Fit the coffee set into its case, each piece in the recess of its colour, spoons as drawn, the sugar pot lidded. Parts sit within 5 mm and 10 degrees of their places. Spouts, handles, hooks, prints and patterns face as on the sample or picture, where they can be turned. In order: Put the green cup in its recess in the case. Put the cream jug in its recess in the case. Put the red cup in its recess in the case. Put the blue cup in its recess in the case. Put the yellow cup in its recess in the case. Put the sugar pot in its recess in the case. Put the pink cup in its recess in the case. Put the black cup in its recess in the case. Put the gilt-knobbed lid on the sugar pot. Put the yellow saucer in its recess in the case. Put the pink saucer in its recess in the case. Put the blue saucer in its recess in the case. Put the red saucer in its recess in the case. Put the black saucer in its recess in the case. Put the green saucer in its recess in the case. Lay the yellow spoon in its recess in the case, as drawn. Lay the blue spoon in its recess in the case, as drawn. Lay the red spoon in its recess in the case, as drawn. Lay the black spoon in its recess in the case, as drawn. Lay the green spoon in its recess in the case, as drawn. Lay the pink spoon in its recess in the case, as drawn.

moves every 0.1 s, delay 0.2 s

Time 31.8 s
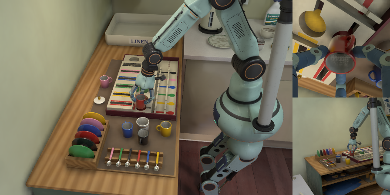C539 R493713504479598502488499401045t500468646i525514646m474514646e568592513

R500502499500503496500
R500502499500503496500
R500503499500502497500
R500504500
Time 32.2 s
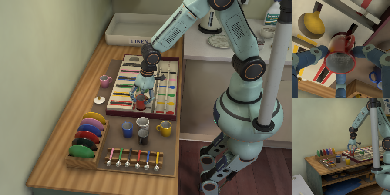C539 R493714504484599502485500401045t500468646i525514646m474514646e567593513

R500505500
R500505500
R500505500
R500505500
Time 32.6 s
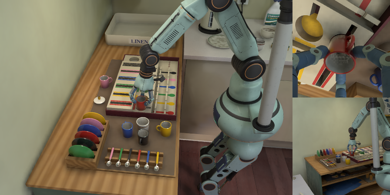C539 R493716504485599502484500401045t500468646i525514646m474514646e565594513

R500505500
R500505500t500512496i491492496m510490496
R500505500
R500505500
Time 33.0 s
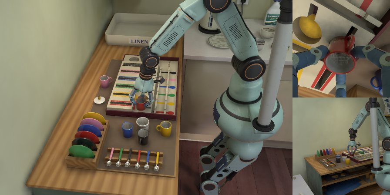C539 R493719504485599502484500401045t500468646i525514646m474514646e564595512

R500505500
R500505500
R500504500
hold
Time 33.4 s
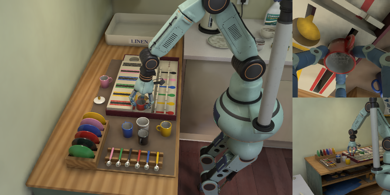C539 R493721504485599502484500401045t500468646i526514646m474514646e562596512

hold
R500501500t500509497i493494497m507493497
Rt500503499i498498499m503498499
Rt500499500i501501500m499501500
R500499500t500497500i503502500m497502500
R500494500t500496500i504502500m496502500
R500488500
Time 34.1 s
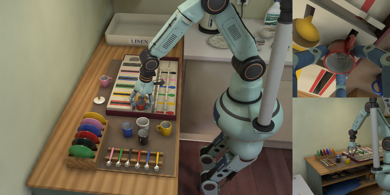C539 R493721504485599502484500401049t500466646i527515646m472515646e562596512

R500479499500501500500t500499500i504502500m497502500
R499473497m498502500
R495479488499504499500i502502500
R490489478498507497500t500499500
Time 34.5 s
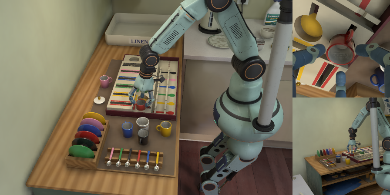C539 R493713503485599503483500401056t500463646i531517646m468517646e567593513

R484497463498512495500
R479499452498515495500
R478500447497516495500
R478501448497517494500
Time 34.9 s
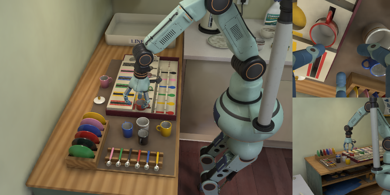C539 R486710488491600502468499405058t500462646i532518646m468518646e561597507

R481508456498514495500
R485514466499511496500
R492516481499506498500
R496514491
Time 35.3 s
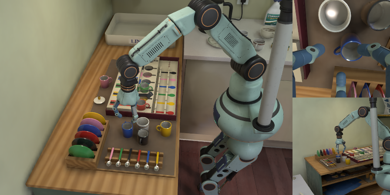C539 R479713469500600501448501415058t500462646i532518646m468518646e550608497

R499508498499501501500
hold
R500500501500500500500
hold
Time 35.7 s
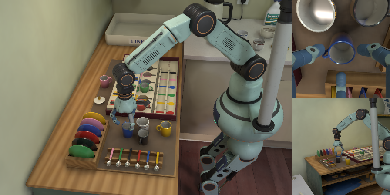C539 R478717467500600500446500416058t500462646i532518646m468518646e548611496

R500500500
Rt500498500i503502500m498502500
hold
hold
R501504499
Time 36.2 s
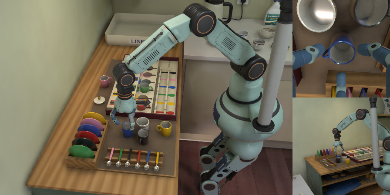C539 R478717467500600500446500416062t500461646i534520646m467519646e548611496

R501508499
R501510500
R501510500
R500506500
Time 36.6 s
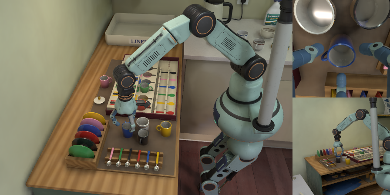C539 R478719466500600500446500416063t500460646i535520646m466520646e548612495

hold
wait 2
Rt500504500i497498500m504497500
hold
Rt500504500i497498500
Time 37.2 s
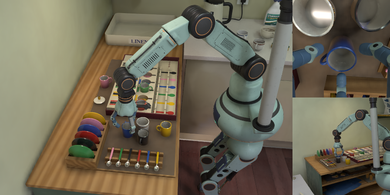C539 R478721467500600500446500416062t500461646i534520646m467520646e547613495

Rt500504500i497498500m504498500
Rt500504500i497498500m504498500
Rt500504500i497498500m504498500
Rt500504500i497498500m504498500
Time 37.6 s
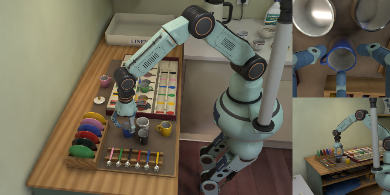C539 R478721467500600500446500416051t500467646i531517646m472516646e547613495

Rt500504500i497498500m504498500
Rt500499500i497498501m499500500
Rt500501500i499500500m502498499
Rt500506498i494497498m508495497
Rt500511497i489494496m513493495
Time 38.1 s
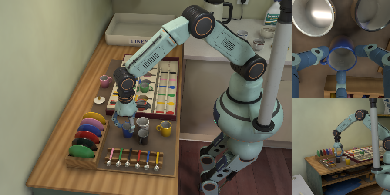C539 R478721467500600500446500416047t500469647i528516647m473516647e547613495

R500497500t500512496i487493495m514492494
R500490500
R501478502500501500500m513492495
R502466505500503500500
